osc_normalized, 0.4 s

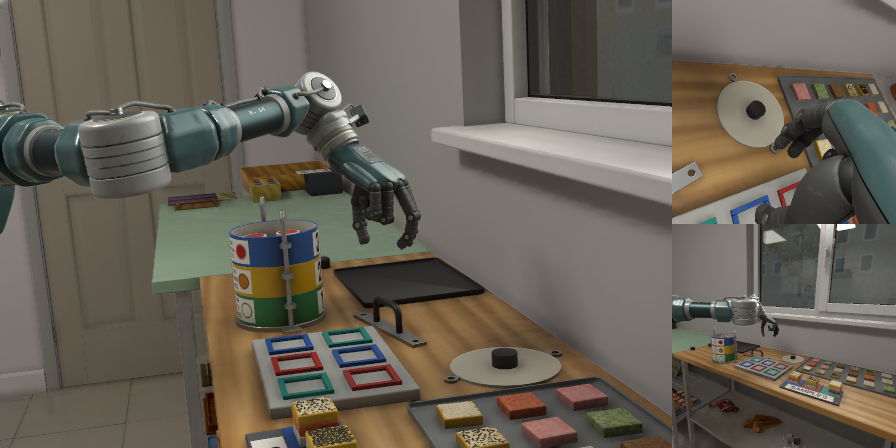R 368 -627 1020, -1 0 -100, 11 -99 0, 53, tips 15 13 124, 24 81 126, 6 81 125, -10 40 66, -21 39 60. Base. Camera -594 -1382 1272, 74 65 -18, 65 -76 -7

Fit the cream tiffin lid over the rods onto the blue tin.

[0.109, -0.509, -0.253, 0.008, -0.007, -0.132, -0.11, 0.000, 0.000, 0.000, 0.000, 0.000, 0.000, 0.000, 0.000, 0.000, 0.000, 0.000, 0.000, 0.000, 0.000, 0.000, 0.000, 0.000, 0.000]
